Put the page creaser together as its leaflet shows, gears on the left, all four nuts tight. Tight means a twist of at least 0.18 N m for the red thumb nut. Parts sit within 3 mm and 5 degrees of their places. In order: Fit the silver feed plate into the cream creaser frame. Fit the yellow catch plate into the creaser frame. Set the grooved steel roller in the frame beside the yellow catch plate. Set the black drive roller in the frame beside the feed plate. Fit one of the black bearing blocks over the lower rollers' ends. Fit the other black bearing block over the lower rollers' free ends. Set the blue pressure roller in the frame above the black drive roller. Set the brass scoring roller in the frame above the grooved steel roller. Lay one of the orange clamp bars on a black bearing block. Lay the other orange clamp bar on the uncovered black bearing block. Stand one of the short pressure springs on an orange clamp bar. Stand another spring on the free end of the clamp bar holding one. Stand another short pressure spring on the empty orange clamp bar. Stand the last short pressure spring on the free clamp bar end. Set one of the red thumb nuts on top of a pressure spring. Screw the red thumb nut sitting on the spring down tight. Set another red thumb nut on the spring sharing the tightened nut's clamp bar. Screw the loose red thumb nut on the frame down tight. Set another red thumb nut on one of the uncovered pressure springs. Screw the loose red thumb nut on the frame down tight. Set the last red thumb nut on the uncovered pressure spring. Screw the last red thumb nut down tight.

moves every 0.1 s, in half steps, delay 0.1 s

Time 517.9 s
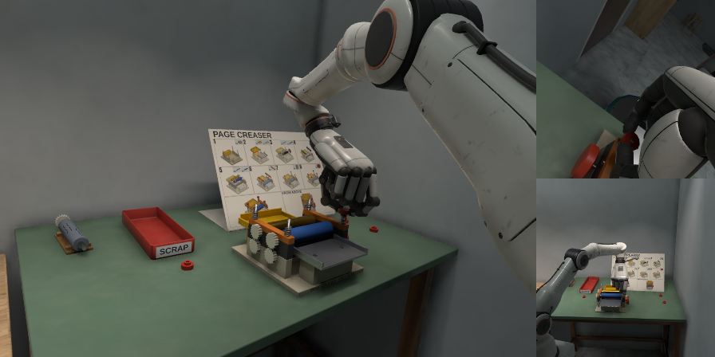C512 R550558432502600501566499424006t522547653i526584655m509564589r485561579l469560572e541481351

hold
hold
R494498495500518503500
R494498495500530503500
R492498497502522501500
hold
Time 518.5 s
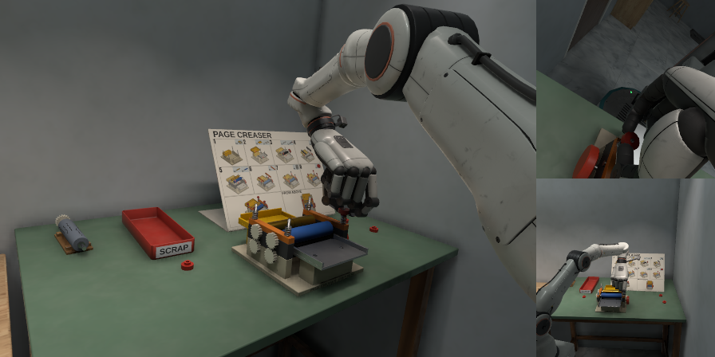C512 R550558432502600501556499417006t522547653i527584656m509564589r485561579l469560572e542484354

hold
Rt501517493i502484493
R500498497500500500500
hold
Rt500517492i502487494
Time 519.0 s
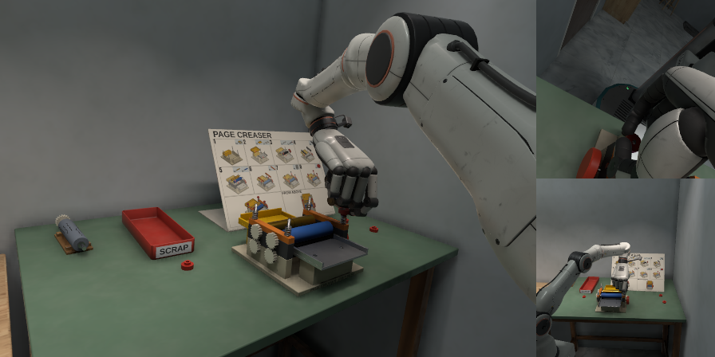C512 R552558432503600501553499415000t528553652i527577654m509564589r485561579l469560572e543485355

hold
Rt500515494i502489495
Rt500506498i501496498
Rt500499500i500501500
Rt500498499i500502499
Rt500499499i500502499
Rt500499500i500502500
